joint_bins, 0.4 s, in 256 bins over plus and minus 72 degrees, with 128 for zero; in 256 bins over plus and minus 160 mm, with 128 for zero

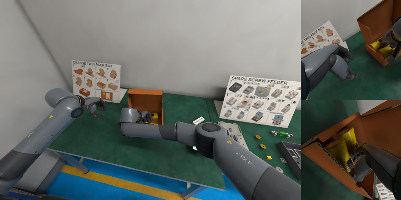R joints 66 2 -87 69 32 -91 75, 543 104 834, -7 -45 -89, 99 6 -11, 49, tips 17 14 124, 26 78 125, 6 81 125, -15 78 121. L joints -11 53 8 131 49 -72 28, 485 345 973, 1 -14 -99, -100 1 -1, 44, tips 17 -16 124, 26 -77 125, 6 -77 125, -15 -77 121. Torso joints 683. Base. Head 9 43. Camera 132 14 1443, 72 12 -68, 16 -99 0

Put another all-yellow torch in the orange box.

131 140 136 151 128 122 131 126 128 129 128 128 128 128 128 127 128 128 128 128 128 128 128 128 128 128 128 117 128 128 128 128 128 128 128 128 128 128 128 128 127 128 128 128 128 128
